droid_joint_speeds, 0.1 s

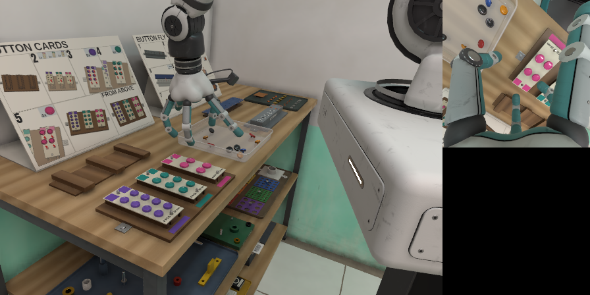R joints 38 34 115 -21 33 -72, 404 -327 101, -12 -15 -98, 59 78 -19, 89, tips 0 -53 147, 112 -36 130, 31 42 146, -31 42 146, -112 -36 130. Torso joints 780. Base. Camera 264 410 393, 9 -91 -41, -99 -13 8

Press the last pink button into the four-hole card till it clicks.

[0.19, -0.08, 0.09, 0.69, -0.12, -0.76, 0.43, 0.000, 0.000, 0.000, 0.000, 0.000, 0.000, 0.000, 0.000, 0.000, 0.000, 0.000, 0.000, 0.000, 0.000, 0.000, 0.000, 0.000, 0.000, 0.00]
